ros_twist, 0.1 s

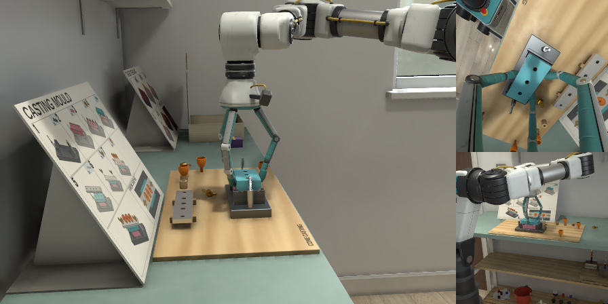R 515 -94 68, 1 0 -100, 99 13 1, 56, tips 0 -39 199, 27 18 199, -27 18 199. Base. Camera 473 851 334, 7 -97 -22, -100 -7 -2

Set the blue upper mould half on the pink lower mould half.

twist: {linear: {x: 0.000, y: 0.000, z: 0.000}, angular: {x: 0.00, y: 0.00, z: 0.00}}
gripper: {position: 0.042}
thumb: {thumb_x: 0.000, thumb_y: 0.000, thumb_z: 0.000}
index: {index_x: 0.000, index_y: 0.000, index_z: 0.000}
middle: {middle_x: 0.000, middle_y: 0.000, middle_z: 0.000}
cmd_vel: {linear: {x: 0.000, y: 0.000}, angular: {z: 0.00}}
